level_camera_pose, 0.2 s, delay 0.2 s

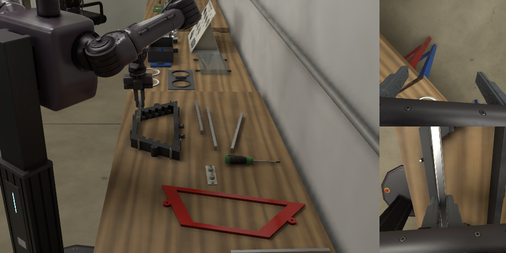R -181 723 1632, 4 100 1, 100 -4 4, 11. L -488 594 1979, 6 100 5, -79 2 61, 110. Base. Camera 845, 1 45 89, 100 -2 0
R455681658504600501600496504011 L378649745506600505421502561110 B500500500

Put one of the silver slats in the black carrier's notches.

R455693658512599504599488503000
